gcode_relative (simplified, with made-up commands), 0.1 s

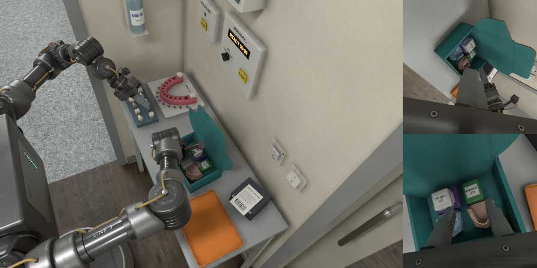R 656 -11 130, 55 11 -83, 0 -99 -13, 46. L 552 239 250, 54 -48 -69, 52 -45 72, 0. Base. Camera 354 -543 1122, 31 51 -80, 89 -45 5

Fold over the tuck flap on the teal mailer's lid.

T1 G91 G1 X-1.8 Y0.4 Z7.7 A2.9 B-0.1 C-2.5 S45.9
